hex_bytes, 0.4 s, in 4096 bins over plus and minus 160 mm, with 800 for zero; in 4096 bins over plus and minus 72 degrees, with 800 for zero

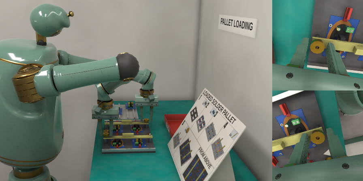R -127 554 1236, 0 100 0, -100 0 1, 34. L 56 554 1409, 0 100 0, -100 0 1, 34. Base. Camera 611, 0 28 96, 100 -1 0

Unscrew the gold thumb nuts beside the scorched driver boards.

8017FF8048017FCD5CB0B7FE7FF8027FA80DD58B09800800800
